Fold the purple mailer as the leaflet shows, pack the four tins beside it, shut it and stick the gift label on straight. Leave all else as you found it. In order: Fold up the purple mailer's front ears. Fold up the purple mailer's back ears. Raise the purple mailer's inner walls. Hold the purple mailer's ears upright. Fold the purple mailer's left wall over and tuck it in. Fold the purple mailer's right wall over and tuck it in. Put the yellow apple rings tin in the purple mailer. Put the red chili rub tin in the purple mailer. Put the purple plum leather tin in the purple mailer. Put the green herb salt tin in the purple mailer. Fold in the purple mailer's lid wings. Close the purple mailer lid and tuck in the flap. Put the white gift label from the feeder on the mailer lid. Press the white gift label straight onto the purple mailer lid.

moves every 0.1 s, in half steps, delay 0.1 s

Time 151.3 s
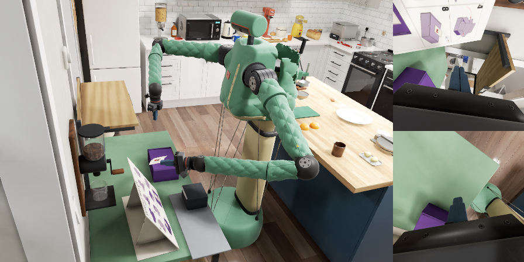C530 R449749706500600500548500588000e447658827 L471743581403517517485402511000e641702532

L517488498496462503500e486518504
L519490499497464501500e488528510
L514490499497472501500e487530511
L511492501498482499500e492528511
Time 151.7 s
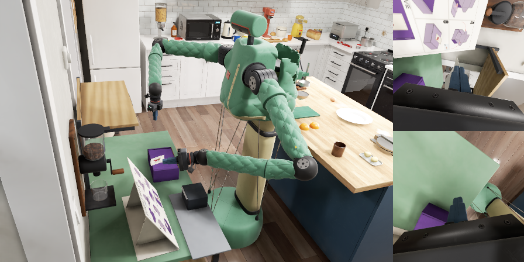C530 R449749706500600500548500588000e447658827 L474741580402515491484402508000e640704533

L506494501500492500500e494520508
L504496502500496500500e494512503
hold
hold
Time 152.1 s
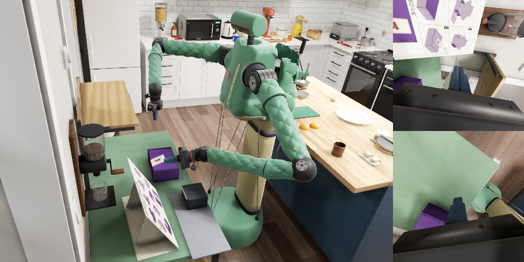C530 R449749706500600500548500588000e447658827 L475741580403516483483402507000e639707534

hold
B499495502
B497487506
B494478511
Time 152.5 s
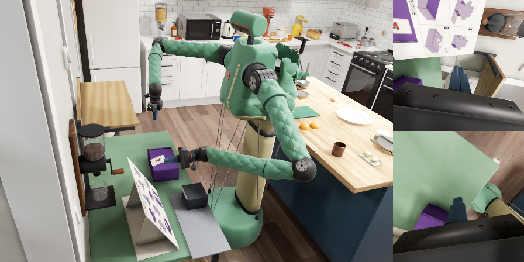C530 R449749707500600500548500588000e446658828 L475741580403516482483402507000e639707535

B492469515
B490460518
B488453521
B486446525
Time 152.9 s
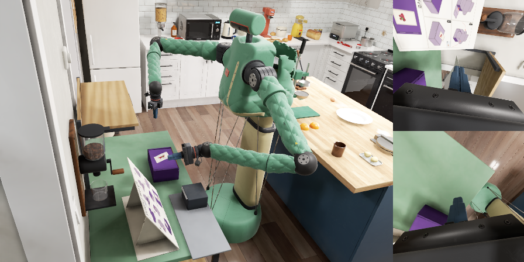C530 R449749715500600500544500590000e442657835 L480741589404516478482402507000e645707548

B486442527
B485436530
B484435530
B484433531
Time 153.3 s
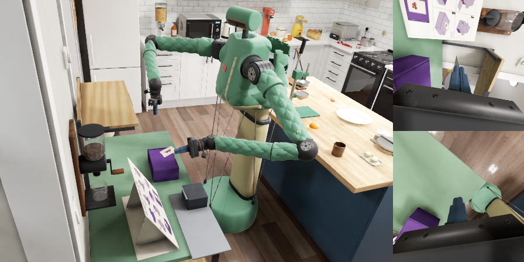C530 R447749727500600500537500593000e430658845 L488741605406516470482402505000e656707576

B484433531
B484434530
B485439528
B486443526
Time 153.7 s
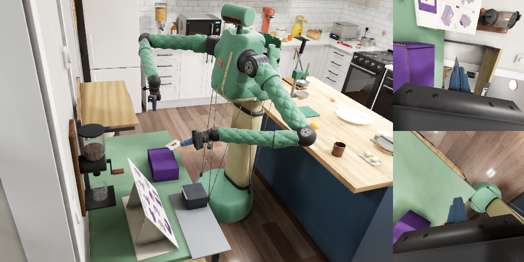C530 R444749742500600500528500596000e417658857 L495741623409516462481402504000e665707609

B487448524
B489455521
B491463517
B493473512
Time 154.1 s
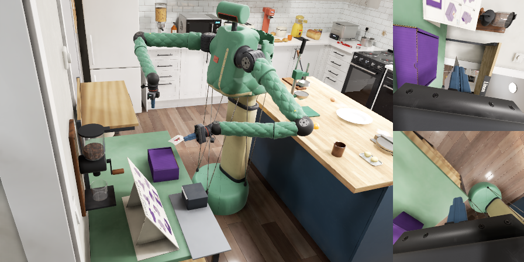C530 R440749752500600500522500598000e405658866 L500741637411516456481402502000e670707636

B495481509
B498491505
hold
hold
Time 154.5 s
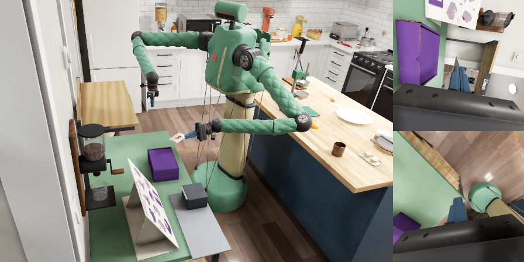C530 R439749755500600500520500598000e400658869 L501741642412516454481402502000e672707647

hold
hold
hold
hold
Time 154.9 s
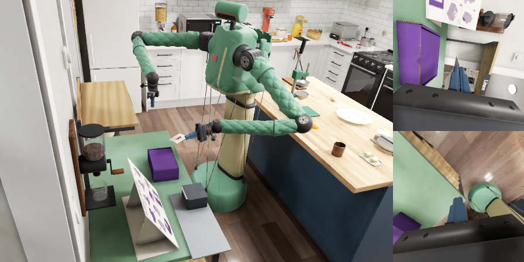C530 R439749754500600500520500598000e400658869 L501741641412516455481402502000e672707647

hold
hold
R500498484499500502500 L497500510500494500500
R496498464497502505500 L489502521497486501500
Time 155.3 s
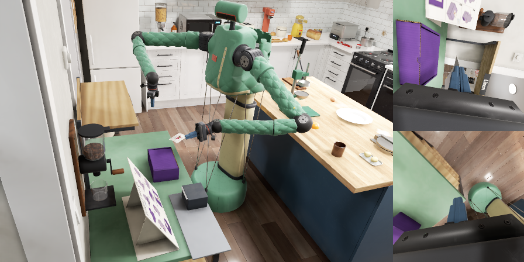C530 R439749754500600500520500598000e400658869 L501741641412516454481402502000e672707647

R490498434495504509500 L478506538496476503500
R486500411494506511500 L472510549496466503500
R487498393493506512500 L467512557496460503500
R488498390494506511500e497504390 L467514557496460503500
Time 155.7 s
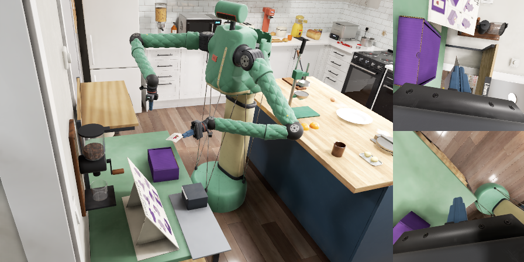C530 R437750739494600497523504597000e399659857 L497743649422514438482402500000e664724653

R490496391495508509500e502504390 L470514552496460503500
R494496392494508506500e507508393 L475516543495460504500
R497498394494508503500e511514397 L478520520494462503500
R496496392494508503500 L478524495495462502500
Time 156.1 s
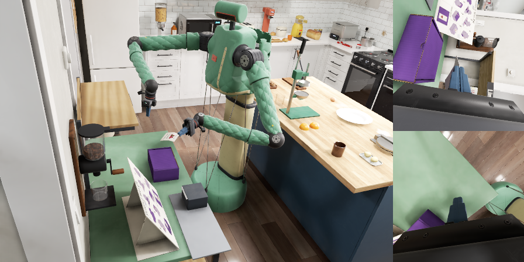C530 R435750716488599495528508596000e400659835 L490747658442510419485401498000e646752671

R496496392495510502500 L476524481496460503500
R498496393496510500500 L476526481495460504500
R500498394496510500500 L475526482495462504500
R503498393496510498500 L476526485496462503500
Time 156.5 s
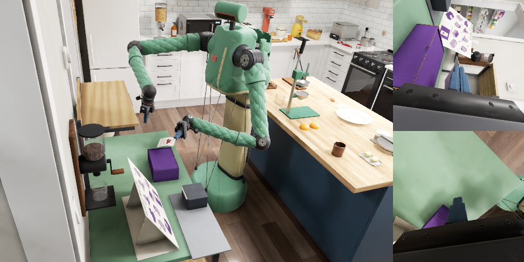C530 R434750693488599493534511593000e403662815 L485753654467506406487401498000e629766684

R507502393497510496500 L475526487496460503500e398534548
R513508398498512495500 L477524488496460503500e399526541
R530520409503512490500 L477524488496462503500e400520540
R544532426508514486500 L479524489496464503500
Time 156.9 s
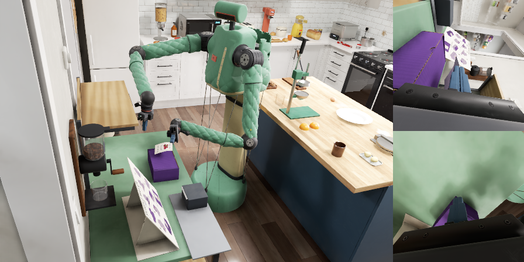C530 R436752671491599494542510590000e410666796 L480759650494503400490401497000e610773694

R546532452508512486500 L481518492496470503500e419514541
R538524475507508488500 L488510496497480501500e438512540
R522510493 L495502502497490501500
hold
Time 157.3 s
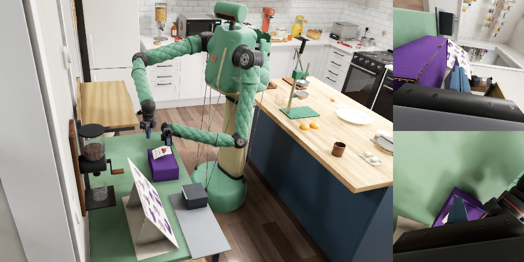C530 R445758661500600500549500587000e418672782 L477763648513501401491400498000e596776703

L501496503
hold
hold
hold
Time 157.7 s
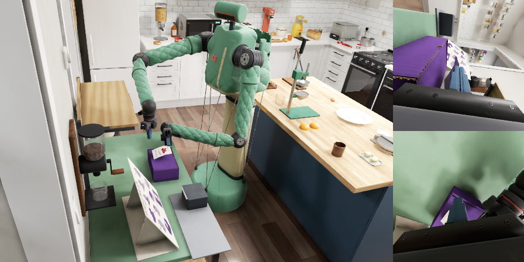C530 R445758661500600500549500587000e418673782 L477763648513501401492400498000e595777704

R497496505
R496496507
R496496507
hold
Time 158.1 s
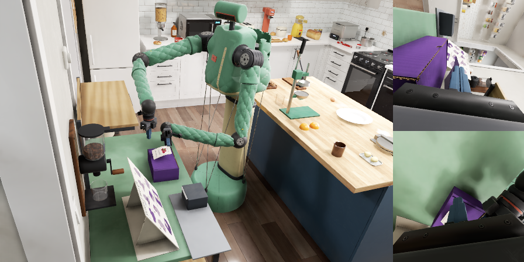C530 R445758662500600500549500587000e418673782 L476763648513501401492400498000e595777704

hold
hold
R506504497 L500504500
R509510491 L500512500
R513514489 L502518501501500498500
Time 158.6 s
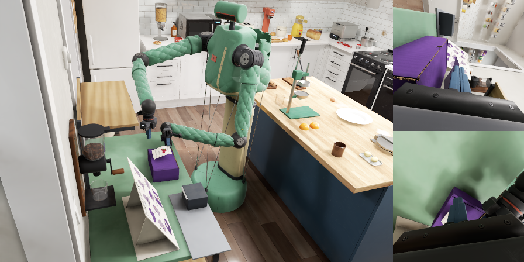C530 R445759661500600500549500587000e418673782 L476763648513501401492400498000e595777704

R510514490 L502520501
R509512491500500500500 L503520504
R506512492 L503518506
R506510494 L502516508
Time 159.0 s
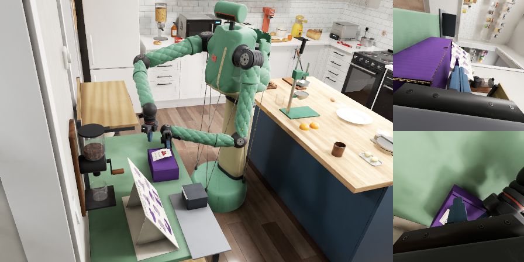C530 R447762659500600500549500587000e420675779 L477768648513501401491400498000e595777705

R506508494 L502514508
R504504497500500500500 L502508505
hold
hold
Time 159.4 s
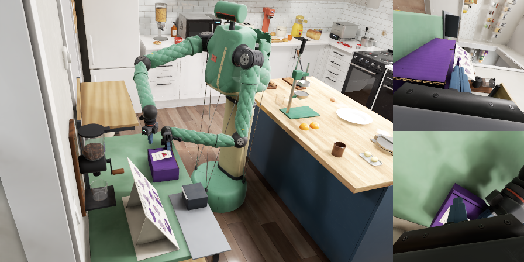C530 R448764657500600500549500587000e422677777 L477771649513501401491400498000e596778706

hold
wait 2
R503494504
hold
hold
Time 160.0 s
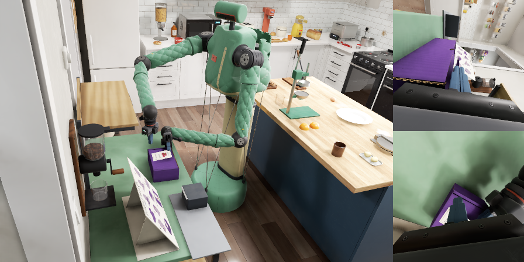C530 R448764657500600500549500587000e422677777 L477771648513501401491400497000e596778706

hold
R508502489
R518506471
R532514444
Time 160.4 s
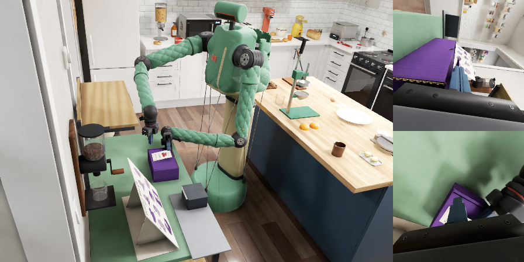C530 R449765655500600500549500587000e422677776 L477771649513501401491400498000e596778706

R537518427
R537526427
R528530438
R516530461
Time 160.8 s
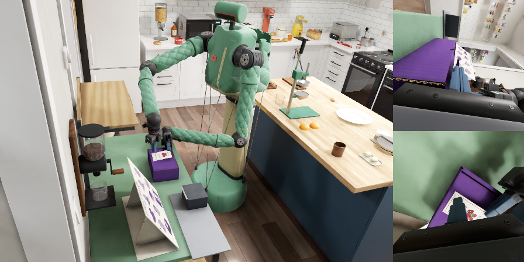C530 R455770641500600501549499587000e433680763 L477771648513501401491400497000e596778706

R509526480
R503522495
R502518501 L500496504500500500510
R501510503 L501494503499500502508
